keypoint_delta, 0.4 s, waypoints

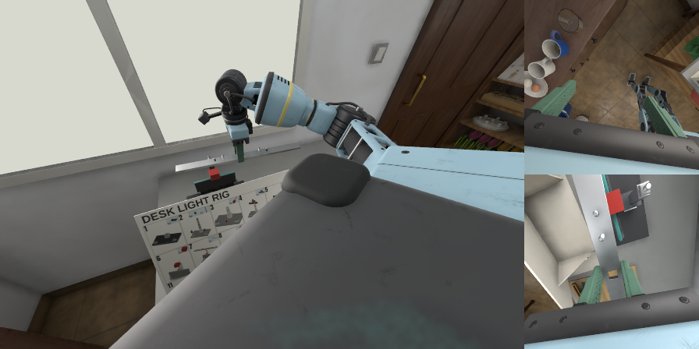R -74 368 486, 1 100 0, -31 0 95, 30. L -559 225 -229, 0 100 0, 66 0 75, 110. Base. Head -49 43. Camera 1440, 0 68 73, 100 0 0

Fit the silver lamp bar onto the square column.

R392507493494501530508501472 L500500500500500499500500499 B500500500 E500500
